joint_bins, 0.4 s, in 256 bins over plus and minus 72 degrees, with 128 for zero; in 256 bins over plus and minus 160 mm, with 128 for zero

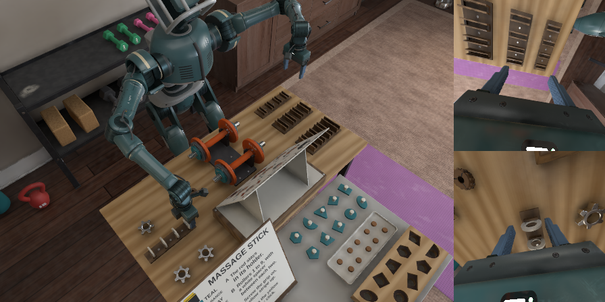R joints 98 49 -123 64 -73 70 100, 542 -426 59, -1 -1 -100, 100 -1 -1, 60. L joints 119 70 -103 112 105 -99 -48, 391 328 250, 0 0 -100, -100 0 0, 80. Torso joints 352. Base. Camera 1083 -670 1216, -46 39 -79, 67 74 -3

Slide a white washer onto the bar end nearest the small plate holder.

121 125 129 124 128 123 127 140 128 128 128 128 128 128 128 185 128 128 128 128
